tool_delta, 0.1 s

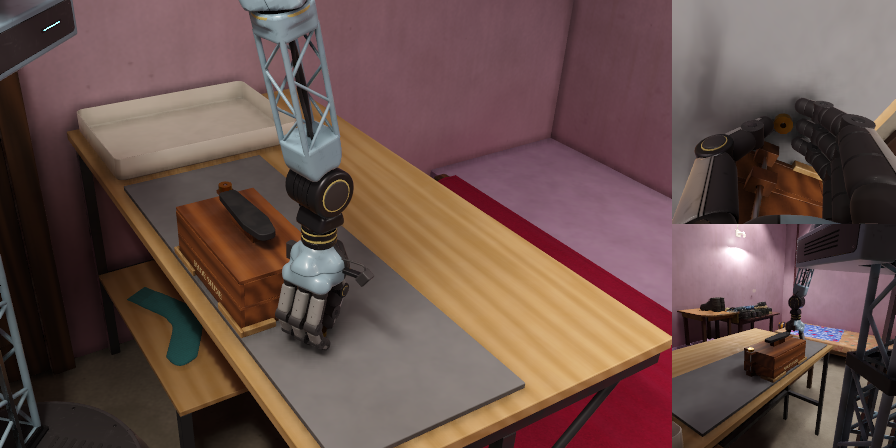R -17 855 1099, 0 100 0, -58 0 -82, 30, tips 0 -26 176, 30 23 178, 0 27 178, -30 23 178. Camera 891, 1 51 86, 100 -2 0

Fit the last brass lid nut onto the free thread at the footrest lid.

R500499502500500500495t500504498i500499499m500495498r500499499
